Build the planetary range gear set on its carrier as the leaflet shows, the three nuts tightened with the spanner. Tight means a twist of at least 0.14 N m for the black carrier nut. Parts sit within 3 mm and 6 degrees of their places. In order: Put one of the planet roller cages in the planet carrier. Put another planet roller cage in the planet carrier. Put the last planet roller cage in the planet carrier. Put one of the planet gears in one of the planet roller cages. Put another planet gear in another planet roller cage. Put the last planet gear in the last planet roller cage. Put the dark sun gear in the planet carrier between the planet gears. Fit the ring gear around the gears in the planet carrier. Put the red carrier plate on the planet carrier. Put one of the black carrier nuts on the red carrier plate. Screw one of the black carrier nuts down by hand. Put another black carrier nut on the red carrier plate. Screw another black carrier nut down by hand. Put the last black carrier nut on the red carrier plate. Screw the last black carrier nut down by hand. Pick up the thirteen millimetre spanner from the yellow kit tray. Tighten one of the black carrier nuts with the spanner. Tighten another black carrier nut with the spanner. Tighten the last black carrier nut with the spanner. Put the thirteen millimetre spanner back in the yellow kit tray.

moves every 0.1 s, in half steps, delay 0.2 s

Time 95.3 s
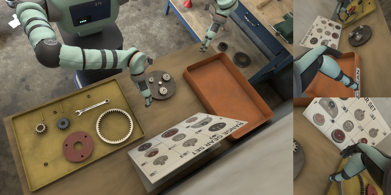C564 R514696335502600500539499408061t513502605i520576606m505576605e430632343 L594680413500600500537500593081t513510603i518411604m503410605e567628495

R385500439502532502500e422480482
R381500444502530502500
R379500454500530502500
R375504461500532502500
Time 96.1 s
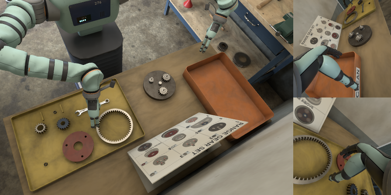C564 R463696313501600500494500400061t513502605i520576606m505576605e391626339 L594680413500600500537500593081t513510603i518411604m503410605e568628495

R370502487502530502500
R372502487502530502500
R374504488502528502500
R376504488502528502500
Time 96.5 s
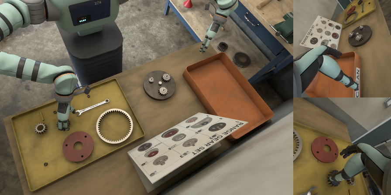C564 R436697309501600500472500404061t513502605i520576606m505576605e370625344 L594680413500600500537500593081t513510603i518411604m503410605e568628495

R392504490500526502500
R412506492500520502500
R446516496502512502500
R476522499
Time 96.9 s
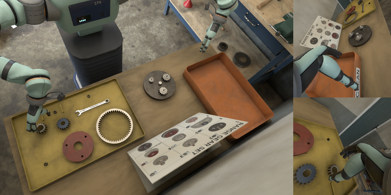C564 R411698307501600500454500411061t513502605i520576606m505576605e355627353 L594680413500600500537500593081t513510603i518411604m503410605e568628495

R492514500500502500500
R498502502
hold
hold
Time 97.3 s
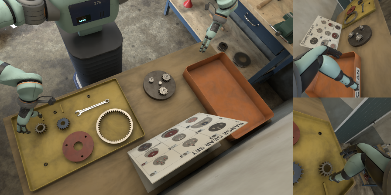C564 R406702306501600500451501413061t513502605i520576606m505576605e354628353 L594680413500600500537500593081t513510603i518411604m503410605e568628495

R498498502
R498502502
R500518500
R502538500500500502500
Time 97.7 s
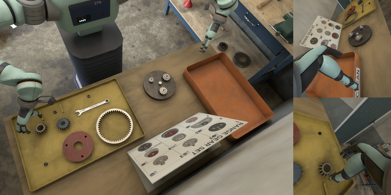C564 R406702306501600500451501413061t513502605i520576606m505576605e354628353 L594680413500600500537500593081t513510603i518411604m503410605e568628495

R502554500
R500560500e523516479
R498548502
R498530502
